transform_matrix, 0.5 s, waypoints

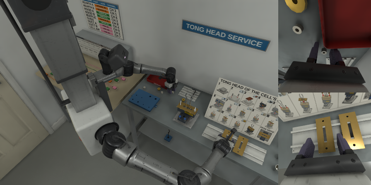R 667 -411 54, 69 33 -64, 44 -90 0, 67. L 651 136 18, 2 -9 -100, 98 19 0, 34. Base. Camera -13 -735 1215, 27 62 -74, 87 -48 -8
right matrix: 0.578 0.436 0.690 0.667 0.284 -0.900 0.330 -0.411 0.765 0.005 -0.644 0.054; gripper: 0.067
left matrix: -0.193 0.981 0.015 0.651 0.977 0.193 -0.090 0.136 -0.091 -0.003 -0.996 0.018; gripper: 0.034
base: 0.000 0.000 0.000

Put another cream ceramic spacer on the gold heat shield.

left matrix: -0.193 0.981 0.017 0.651 0.977 0.193 -0.090 0.136 -0.091 -0.001 -0.996 0.015; gripper: 0.000
